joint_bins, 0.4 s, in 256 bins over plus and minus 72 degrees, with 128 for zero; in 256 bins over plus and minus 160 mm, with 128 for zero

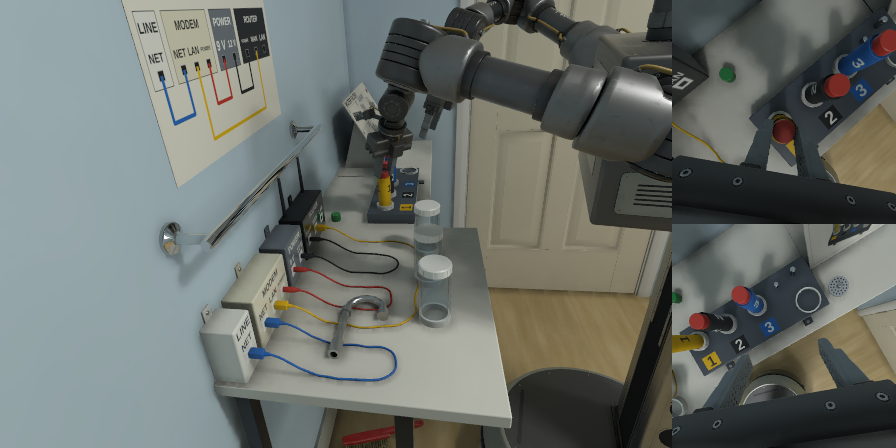R joints 126 43 -117 122 -72 2 -8, 517 -301 198, 32 -3 -95, -9 -100 0, 81. L joints 108 -5 -108 79 -59 6 -42, 588 -88 141, 27 -24 -93, -65 -76 0, 27. Torso joints 664. Camera 239 904 528, 41 -79 -45, -91 -41 -10

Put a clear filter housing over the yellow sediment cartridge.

128 128 128 128 128 128 128 187 128 128 128 128 128 128 128 99 128
